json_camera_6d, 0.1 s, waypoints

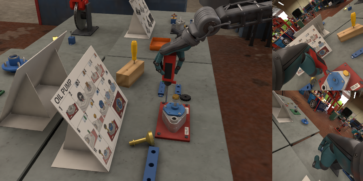R -64 -666 1624, -2 85 52, -98 10 -19, 13, tips 17 27 107, 17 67 108, 6 43 74, -10 41 66. L 122 -77 954, -2 84 54, 97 14 -18, 36, tips 14 -23 124, 21 -73 126, 4 -74 125, -13 -66 122. Base. Camera 655, 1 -86 -52
{"right": {"position": [-0.064, -0.666, 1.624], "rotation": [0.208, 0.511, -0.834, -0.978, 0.095, -0.186], "gripper": 0.013, "thumb": [0.017, 0.027, 0.107], "index": [0.017, 0.067, 0.108], "middle": [0.006, 0.043, 0.074], "ring": [-0.010, 0.041, 0.066]}, "left": {"position": [0.122, -0.077, 0.954], "rotation": [0.229, -0.519, 0.823, 0.973, 0.140, -0.182], "gripper": 0.036, "thumb": [0.014, -0.023, 0.124], "index": [0.021, -0.073, 0.126], "middle": [0.004, -0.074, 0.125], "ring": [-0.013, -0.066, 0.122]}, "base": [0.000, 0.000, 0.000]}

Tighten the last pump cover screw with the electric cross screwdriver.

{"right": {"position": [-0.065, -0.665, 1.624], "rotation": [0.208, 0.510, -0.835, -0.978, 0.095, -0.186], "gripper": 0.013, "thumb": [0.017, 0.027, 0.107], "index": [0.017, 0.067, 0.108], "middle": [0.006, 0.043, 0.074], "ring": [-0.010, 0.041, 0.066]}, "left": {"position": [0.121, -0.076, 0.953], "rotation": [0.228, -0.518, 0.824, 0.973, 0.140, -0.181], "gripper": 0.020, "thumb": [0.020, -0.060, 0.110], "index": [0.020, -0.050, 0.119], "middle": [0.005, -0.059, 0.121], "ring": [-0.012, -0.066, 0.121]}, "base": [0.000, 0.000, 0.000]}
